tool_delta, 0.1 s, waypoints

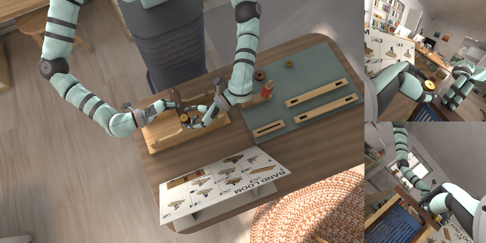R -119 889 340, 68 69 25, 65 -72 25, 0, tips 11 44 102, 19 44 106, 2 47 108. L -79 880 294, -94 31 11, 12 0 99, 23, tips 13 -14 105, 12 -64 105, 5 -36 62. Base. Camera 1117, -10 95 30, 99 10 0

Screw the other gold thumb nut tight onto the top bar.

R500493511502501501500t503498501i500494498m501490497 L510498464500500500499t500500500i500500500m500500501 B500500500
